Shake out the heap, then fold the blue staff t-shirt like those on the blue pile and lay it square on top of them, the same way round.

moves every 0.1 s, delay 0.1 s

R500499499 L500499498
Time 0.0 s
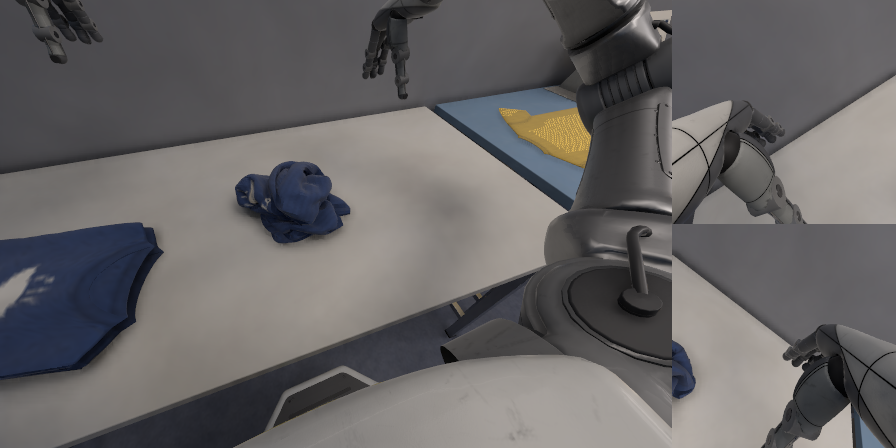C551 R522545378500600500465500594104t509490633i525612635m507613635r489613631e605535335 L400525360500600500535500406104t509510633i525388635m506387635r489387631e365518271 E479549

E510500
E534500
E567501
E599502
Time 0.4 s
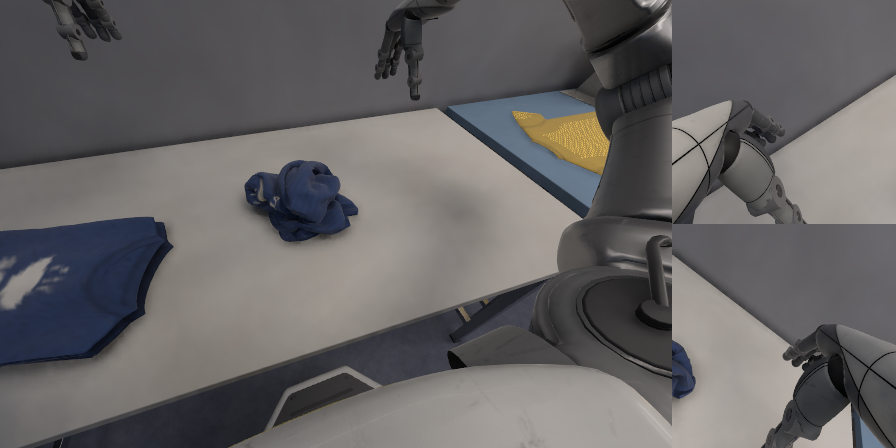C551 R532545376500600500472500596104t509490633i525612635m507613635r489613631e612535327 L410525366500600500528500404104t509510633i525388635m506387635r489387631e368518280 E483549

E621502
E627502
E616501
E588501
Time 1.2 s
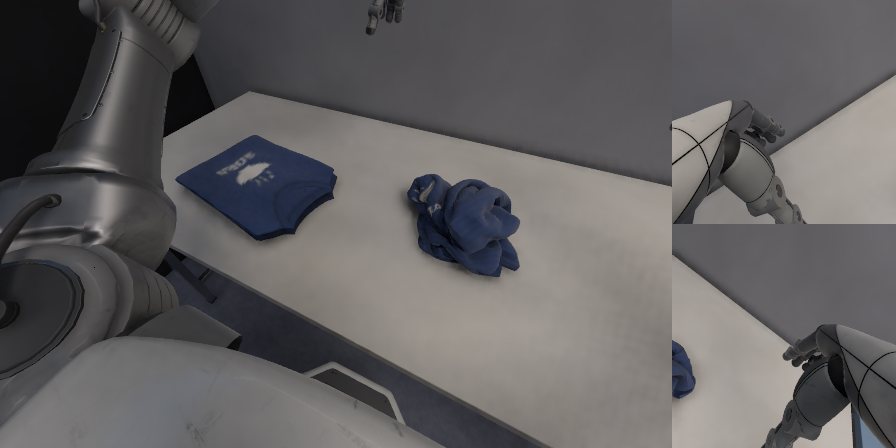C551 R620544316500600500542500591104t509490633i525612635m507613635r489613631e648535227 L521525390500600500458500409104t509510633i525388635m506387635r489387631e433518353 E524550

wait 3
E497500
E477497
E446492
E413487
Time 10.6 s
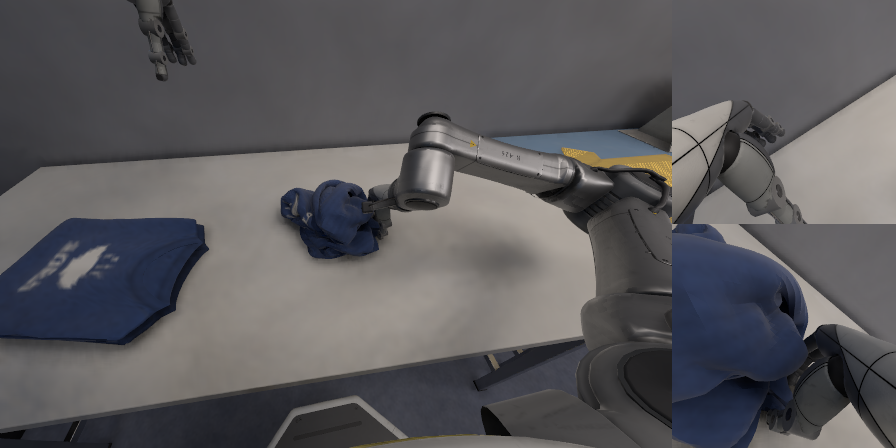C546 R523606349500600501484499599038t514523634i525578636m507577635r489573631e614565321 L427526375500600500516500401104t509510633i525388635m506387635r489387631e375519295 E490545

Rt501504500m500496500r500495500
Ri500496500m500496500r500495500
R500500500t501504500m500496500r500495500
Rt501504500i500497500m500496500r500495500
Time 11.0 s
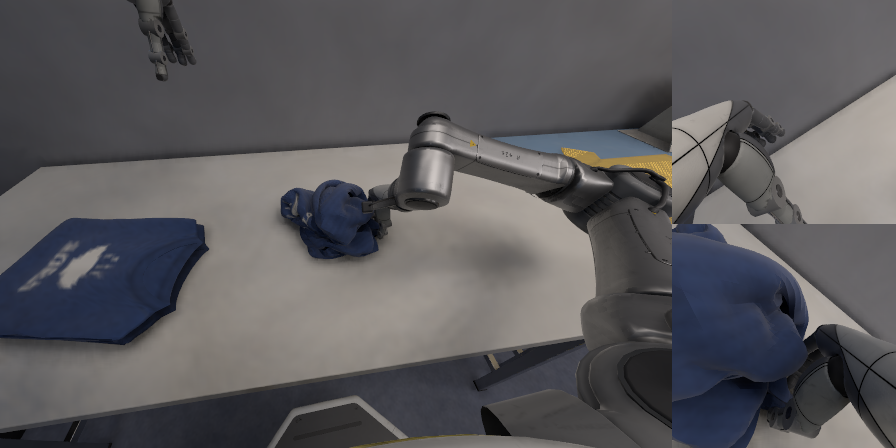C546 R523606349500600500484500599030t514525634i525572635m507572635r489566631e614565321 L427526375500600500516500401104t509510633i525388635m506387635r489387631e375519295 E490545

R500501499t501505500i500496500m500496500r500495500
R500501499t501505500m500496500r500495500
Rt501505500i500496500m500496500r500495500
Rt501506500i500496500m500496500r500495500
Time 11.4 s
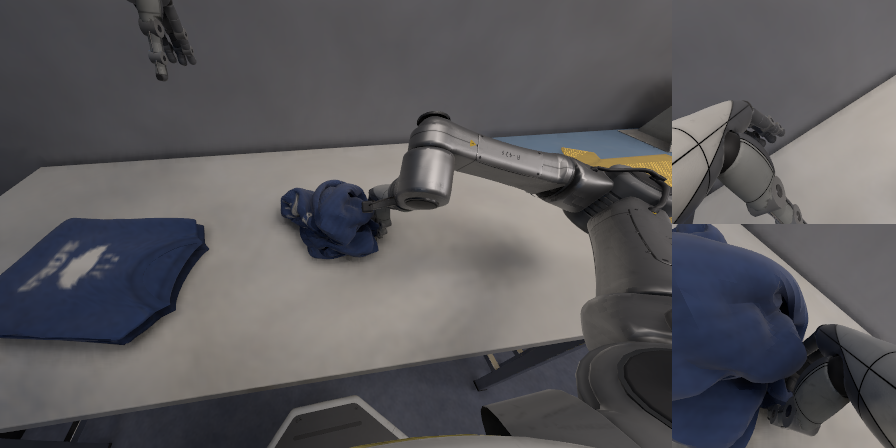C546 R523606349500600500484500599023t515528634i525568635m507567635r489560631e614565321 L427526375500600500516500401104t509510633i525388635m506387635r489387631e375519295 E490545

Rt501506500i500496500m500495500r500495500
Rt501507500i500496500m500495500r500495500
R500501500t501508500i500495500m500495500r500496500
Rt501509499i500495500m500495500
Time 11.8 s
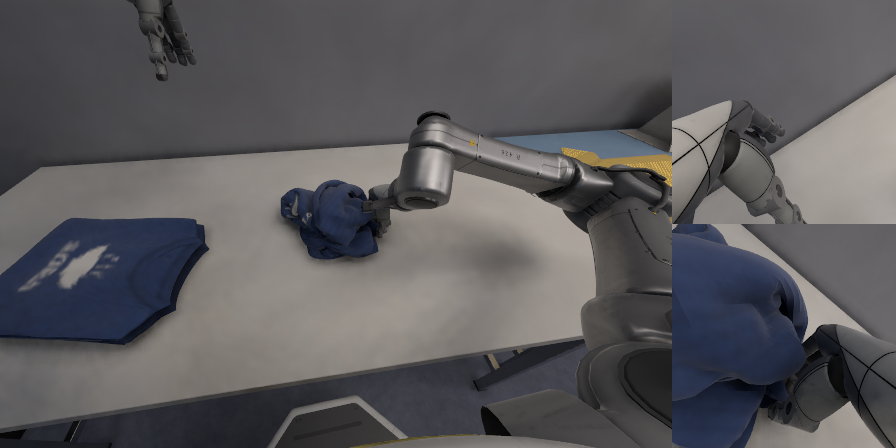C546 R523606349500600500484500599016t515530635i525563635m507561635r489554632e614565321 L427526375500600500516500401104t509510633i525388635m506387635r489387631e375520295 E490545

R500501500t502509499i500495500m500495500
Rt502509499i500495500m500495500
R500500499t501507500i500494500m500495500
Rt501508499i500494499m500494499
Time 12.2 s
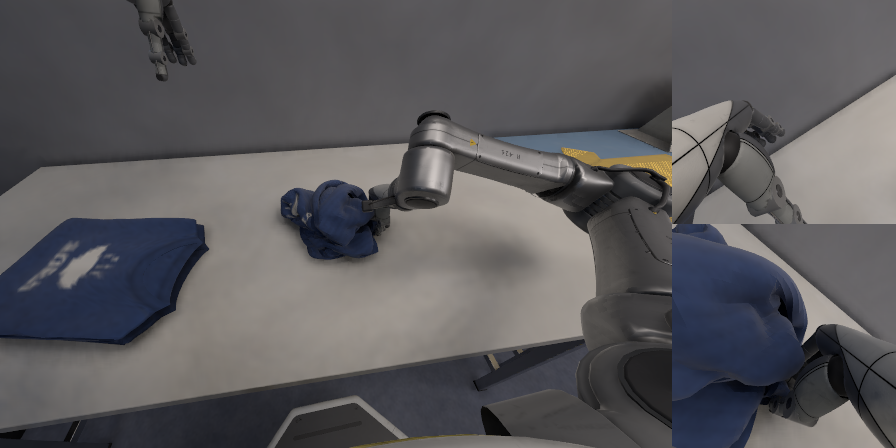C546 R523606349500600500484500599005t516536635i525558636m507556636r489552632e614565321 L427526375500600500516500401104t509510633i525388635m506387635r489387631e375520295 E490545

Rt501506499m500497499
Rt502518494i497490496m499494497
Rt504533487i495484493m499490495
Rt506545478i494477489m498485492
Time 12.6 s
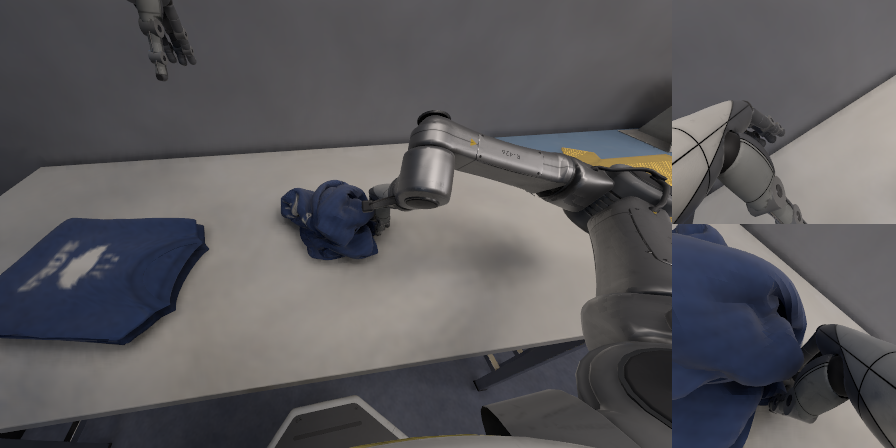C546 R523605349500600500484500599002t516537635i525555636m507555637r489552632e614565321 L427526375500600500516500401104t509510633i525388635m506387635r489387631e375519295 E490545

Rt506544478
Rt506543478i497476488
Rt506543478
Rt506544478
Rt506544478
Rt506544478
R499500499t506544478
Rt506544478
Rt506544478
